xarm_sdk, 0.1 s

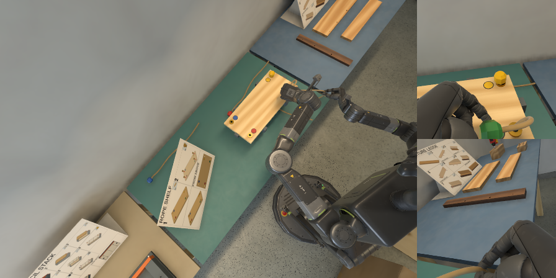R 529 -333 936, 79 28 -55, 32 -95 -3, 0, tips 15 37 125, 17 54 126, 7 45 63, -10 43 56, -22 42 51. L 615 -108 1092, 22 -48 -85, -91 -42 0, 14, tips 16 -26 124, 16 -65 125, 7 -45 62, -10 -43 56, -22 -42 51. Base. Camera 274 475 2162, 33 -7 -94, -56 -82 -13
right.set_servo_cartesian([528.7, -332.9, 936.1, -177.1, -56.9, 16.0])
right.set_gripper_position(0)
right.move_thumb(15.0, 37.2, 125.3)
right.move_index(16.5, 53.7, 126.2)
right.move_middle(6.6, 44.9, 62.7)
right.move_ring(-10.4, 42.7, 55.7)
right.move_little(-21.9, 42.1, 50.9)
left.set_servo_cartesian([614.6, -107.7, 1091.5, 180.0, -32.0, -64.9])
left.set_gripper_position(127)
left.move_thumb(15.8, -26.1, 124.3)
left.move_index(15.6, -65.5, 125.4)
left.move_middle(6.7, -45.3, 62.3)
left.move_ring(-10.4, -43.2, 55.5)
left.move_little(-22.0, -41.8, 50.8)
base.move(0.0, 0.0, 0.0)

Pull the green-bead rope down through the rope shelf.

right.set_servo_cartesian([528.1, -332.8, 935.8, -177.1, -56.9, 16.0])
right.set_gripper_position(4)
right.move_thumb(16.9, 54.2, 119.8)
right.move_index(19.3, 37.1, 120.7)
right.move_middle(6.6, 44.7, 63.2)
right.move_ring(-10.7, 43.6, 55.3)
right.move_little(-21.5, 41.9, 51.1)
left.set_servo_cartesian([616.4, -109.5, 1092.2, 180.0, -32.0, -64.9])
left.set_gripper_position(133)
left.move_thumb(15.7, -25.1, 124.3)
left.move_index(16.2, -66.6, 125.4)
left.move_middle(6.7, -45.0, 62.7)
left.move_ring(-10.6, -43.5, 55.3)
left.move_little(-21.6, -41.7, 50.7)
